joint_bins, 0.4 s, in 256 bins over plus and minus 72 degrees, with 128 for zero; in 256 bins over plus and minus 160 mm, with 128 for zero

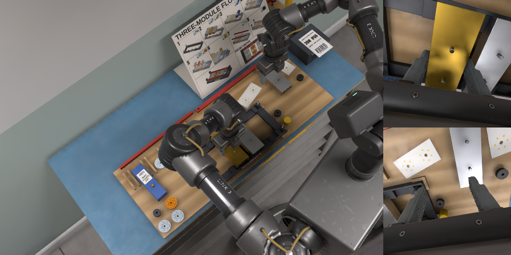R joints 102 42 -117 110 -70 3 -14, 489 -310 128, -1 1 -100, -19 -98 -1, 69. L joints 94 -4 -116 96 -64 2 -1, 448 -6 67, 0 0 -100, -18 -98 0, 56. Torso joints 776. Base. Camera 66 467 1499, 34 -28 -90, -76 -64 -9

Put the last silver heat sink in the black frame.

122 133 121 116 137 125 111 159 128 128 128 128 128 128 128 106 128 128 128 128
